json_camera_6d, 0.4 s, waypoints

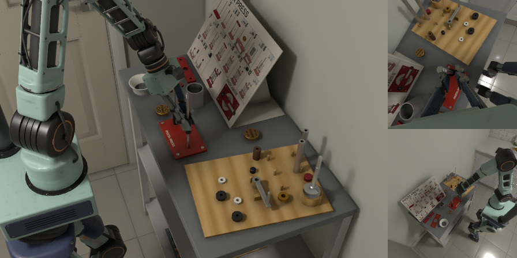R -19 -22 1388, 41 78 46, -50 62 -61, 17. Base. Camera 1089, -1 -71 -71
{"arm": {"position": [-0.019, -0.022, 1.388], "rotation": [0.764, -0.024, -0.645, -0.495, 0.619, -0.609], "gripper": 0.017}, "base": [0.000, 0.000, 0.000]}

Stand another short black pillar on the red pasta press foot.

{"arm": {"position": [-0.019, 0.021, 1.432], "rotation": [0.768, -0.018, -0.640, -0.493, 0.621, -0.609], "gripper": 0.009}, "base": [0.000, 0.000, 0.000]}
